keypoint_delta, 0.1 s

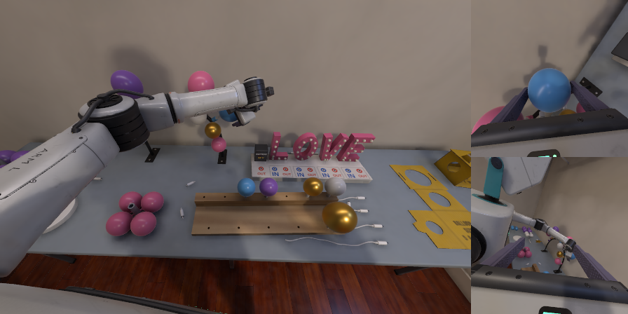R 234 89 55, -84 7 54, 51 -25 83, 128. L -28 323 590, -29 60 75, 46 77 -44, 108. Base. Head 9 45. Camera 600, 0 71 71, 100 0 0

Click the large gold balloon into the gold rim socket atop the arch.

R501500500 L502498498499500499499501500 B500500500
